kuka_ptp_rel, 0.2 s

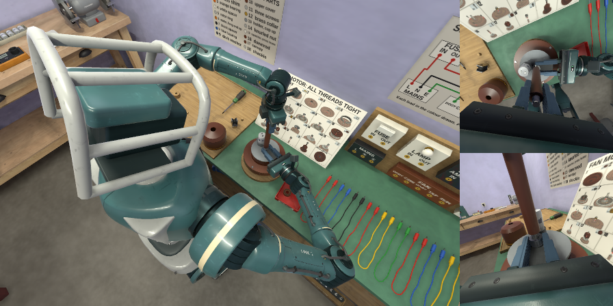R joints 40 48 -75 95 -6 29 -125, 449 -52 131, 28 96 -7, 96 -28 0, 25. L joints 105 6 -99 82 -74 84 41, 453 -42 274, 0 -1 -100, -55 -84 1, 23. Torso joints 452. Base. Camera -10 -288 928, 36 37 -85, 67 -74 -3

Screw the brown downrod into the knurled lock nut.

R: GRIP(14.8)
L: PTP_REL {A1 -1.29, A2 0.14, A3 1.67, A4 0.02, A5 -1.62, A6 1.29, A7 -23.47}
L: GRIP(12.6)
